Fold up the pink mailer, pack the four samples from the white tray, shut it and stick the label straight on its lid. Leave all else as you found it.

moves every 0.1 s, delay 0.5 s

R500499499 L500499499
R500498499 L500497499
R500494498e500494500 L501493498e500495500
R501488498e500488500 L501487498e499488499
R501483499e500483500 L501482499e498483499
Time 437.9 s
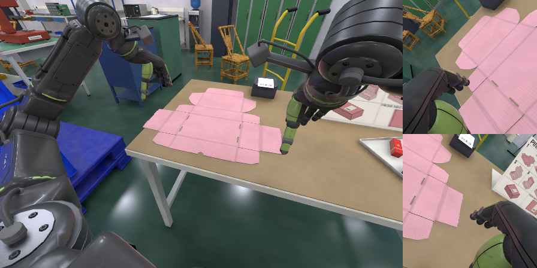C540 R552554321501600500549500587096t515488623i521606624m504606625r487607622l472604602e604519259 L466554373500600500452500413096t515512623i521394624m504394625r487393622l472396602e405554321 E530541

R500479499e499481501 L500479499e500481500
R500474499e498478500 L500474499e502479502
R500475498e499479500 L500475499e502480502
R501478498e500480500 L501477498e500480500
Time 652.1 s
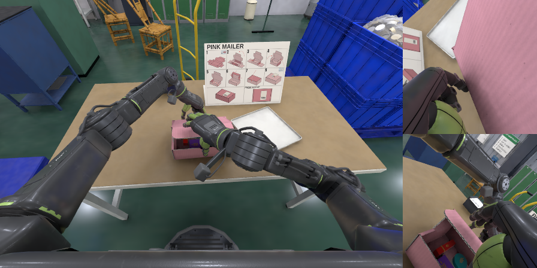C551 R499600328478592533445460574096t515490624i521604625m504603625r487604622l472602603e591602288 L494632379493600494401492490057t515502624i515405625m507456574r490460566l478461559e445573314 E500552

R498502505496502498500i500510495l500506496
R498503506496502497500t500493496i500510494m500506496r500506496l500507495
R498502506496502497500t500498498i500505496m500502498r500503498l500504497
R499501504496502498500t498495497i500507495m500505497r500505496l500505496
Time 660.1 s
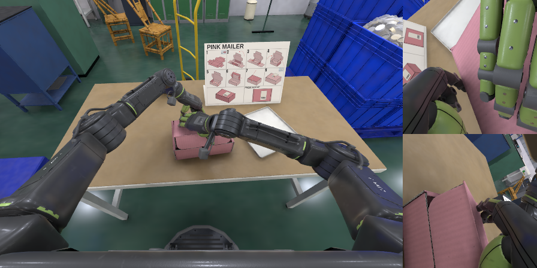C551 R498623349503595531415486550096t515474615i521622614m504619618r487619613l472616593e590589299 L493632378494600493402493484057t515502624i515404625m507456574r490460566l478461559e440575313 E500552

R508512500489504495500i501482508 L500499499i502502500
R509514498488504496500i500480509 Lt501500500
R510516497488504497500t498501501i500478510
R512519495488504498500i499476510m501497500
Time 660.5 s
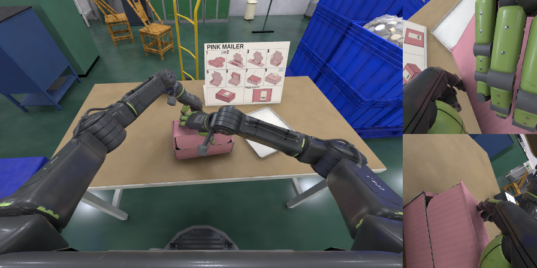C551 R499622349504596526416489553096t514474615i521623614m504619618r487619613l472616593e588588301 L493632378494600493402493484058t515502624i515403626m507456574r490460566l478461559e441575313 E500552

R513521493489504499500t501500501i498483508r500497503l500497503
R513523493490504499500t502504502i497488506m500494502r500495504l500496504
R506514495493502501500t502505502i498498501r500501500l500501499
Rt501505502m500497502 Li499499500
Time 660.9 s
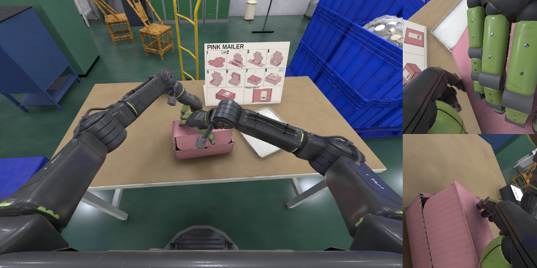C551 R500622349504599515418495558096t513476616i523625612m504621617r487619613l472616593e588587302 L493632379494600493402493484057t515502624i515404625m507456574r490460566l478461559e441575313 E500552

Rt501504502
Rt500501500r500495503l499497502
Rt500501500m500494503
hold
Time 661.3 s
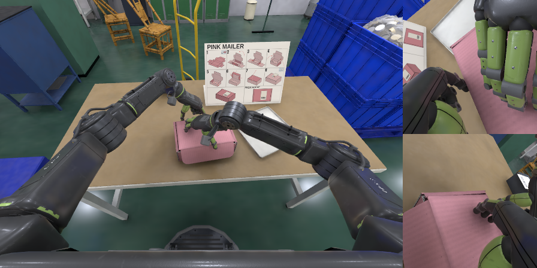C551 R502627347499600504421497562096t514477617i522616617m504620616r487617616l472613596e590590299 L493632378494600493402493484057t515502624i516405625m507456574r490460566l478461559e441575313 E500552

hold
R501502497499501499500t500499500
R500497495500502500500l500502498e502497501
R499489492501503502500t500498499i500499500m500496501r500504497l500508494
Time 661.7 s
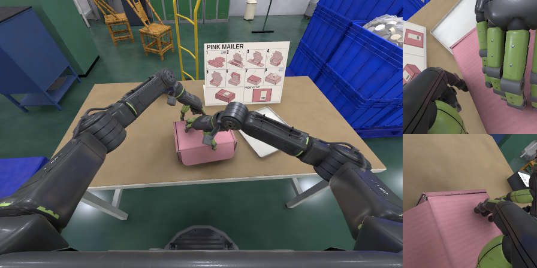C551 R503628346498600502422497562096t515481619i521618616m504622616r487617616l472612597e591590299 L493632378494600493402493484057t515502624i515404625m507456574r490460566l478461559e441575313 E500552

R498482489503505503500t499495497i500502499m500499500
R497479486504507504500t502494497m500501500
R497482487503506504500t500495497
R498490493
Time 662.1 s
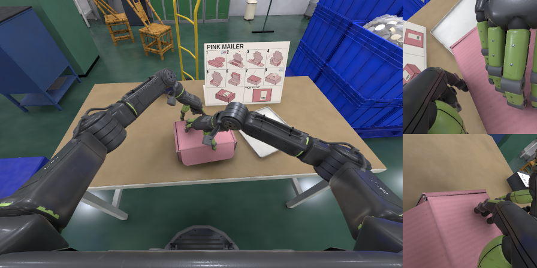C551 R503627346497600503422496562096t515481618i521618617m504622616r487615617l472608600e591590298 L493632378494600493402493484057t515502624i515404625m507456574r490460566l478461559e441575313 E500552

Rt499500500
hold
R500499499500500500500t500501501
R499497497501501501500t500501501
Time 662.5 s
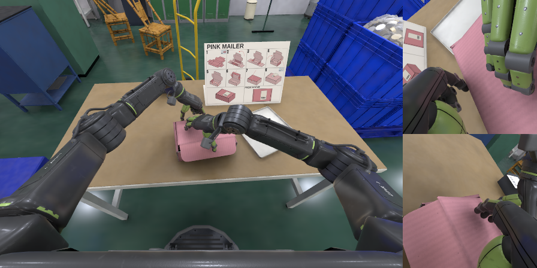C551 R502620341492599508428489569096t516475616i521618616m504619618r487619614l472615594e594590296 L493632378494600493402493484057t515502624i515404625m507456574r490460566l478461559e440575313 E500552

R499493494502503501500t500501501
R498486490503505502500t500501500
R497479488503507503500
R497476489503508503500
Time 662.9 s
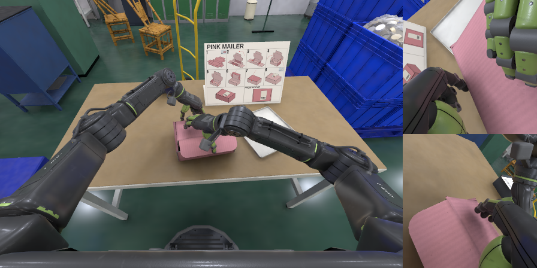C551 R502619341491599508429488570096t515474615i521619616m504619618r487619614l472615594e594590296 L493632378494600493402493484057t515502624i515404625m507456574r490460566l478461559e440575312 E500552

R498475491503508502500
R499479494502506501500
R499485496501504501500
R499491498500502500500
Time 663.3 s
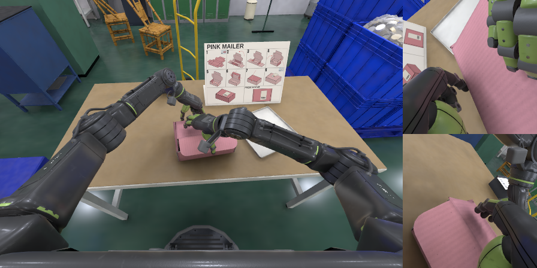C551 R501616339490599511433485572096t515475616i521619616m504619618r487619614l472615594e594591296 L493632378494600493402493484057t515502624i515404625m507456574r490460566l478461559e440575312 E500552

hold
hold
hold
R500502500499500499500t500497498i500502498m500503498r500503498l499503497 L501499498
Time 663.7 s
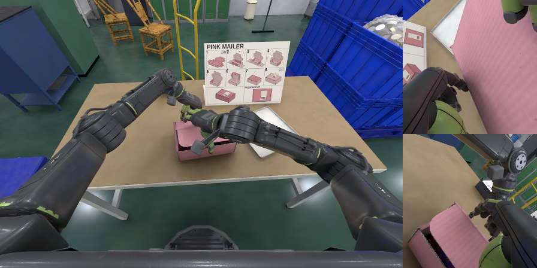C551 R500606335488598517442479579096t515476616i521619616m504619618r487619614l472615594e591591297 L493632378494600493402493484057t515502624i515404625m507456574r490460566l478461559e440575313 E500552

R501506501498499498500t500494497i500506496m500506495r500506495l498506494 L503499497501499500500
R501509502497499498500t500493496i500506496m500506495r500506495 L503499496500498500500
R501512503497499497500i500505496m500505496r500505496l498506494 L502499497
R501514505498498496500t500497497
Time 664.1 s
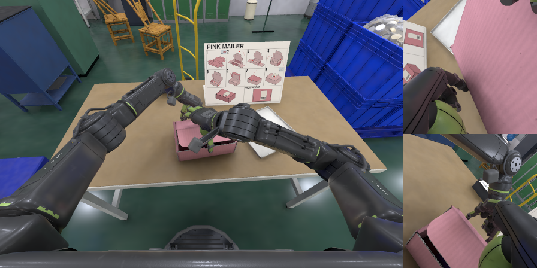C551 R500604335488598517443479580096t515476616i521619616m504619618r487619614l472615594e590590298 L493632378494600493401493484057t515502624i515404625m507456574r490460566l478461559e440575312 E500552

R501515508499497496500
R500516509499498496500l500501499
R499515509501498496500 L500498498
R499510507504494496500
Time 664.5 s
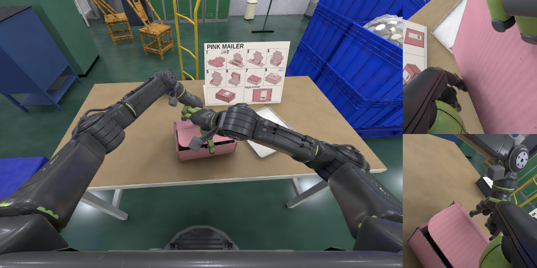C551 R501607336491599513442484580096t515469612i521624612m504625613r487625609l471619590e590590298 L494632377494600493402493482057t515502624i515404625m507456574r490460566l478461559e439576312 E500552

R500505504507491497500
R500502504508491497500
R500502504508490497500
R500501503509490497500
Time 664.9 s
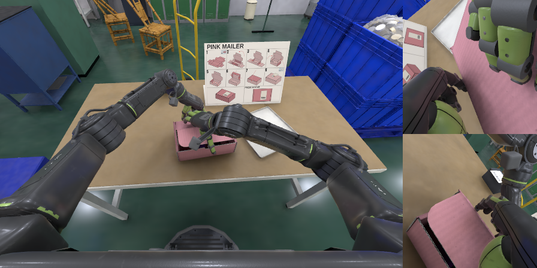C551 R501615340497599511438489578096t515467610i521626610m504627612r487627608l470622587e589591298 L494632377494600493402493482057t515502624i515404625m507456574r490460566l478461559e440576312 E500552

R500501502509490498500t498501501i501499501 Li500501500
R500501501509490499500
R500501500509490499500t497501501e511496496
R500500499509490499500i502499501
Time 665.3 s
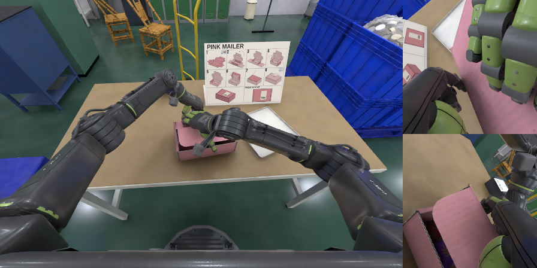C551 R501617343500598521429485568096t516467610i520626610m504627612r487627608l470622587e590590298 L494632377494600493402493482057t515502624i515404625m507456574r490460566l478461559e440576312 E500552

R500500500509490499500t497502500 Li501499500
R500500500509490499500
R500500500509490499500t496502501i503498501
R500500501510490499500t496503502
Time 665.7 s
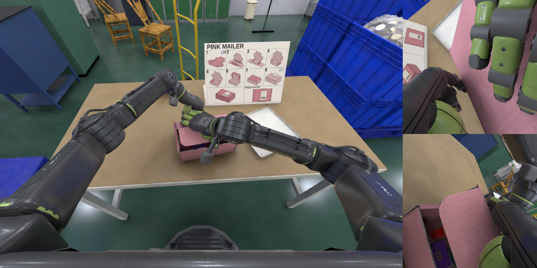C551 R501618344498594535418478553096t516466610i520627610m504627612r487627608l470622587e595589296 L494632377494600493402493482057t515502624i514405625m507456574r490460566l478461559e440576312 E500552

R501500502510492498500 Li502498500
R501500501509493498500
R500500500507494498500
R500500500504496499500i501500500
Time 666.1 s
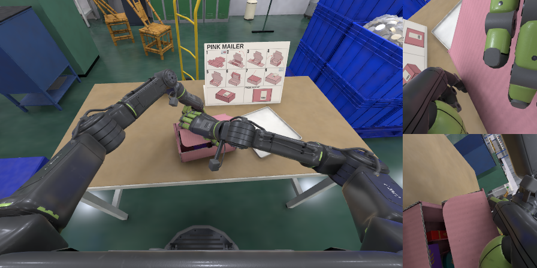C551 R501618345494589546412474539096t515466609i521626610m504627612r487627608l470622587e598589294 L494632377494600493402493482057t515502624i514405625m507456574r490460566l478461559e440576312 E500552

hold
hold
R499500502500501497500t496502501i501500500
R499502504500502495500i501501500
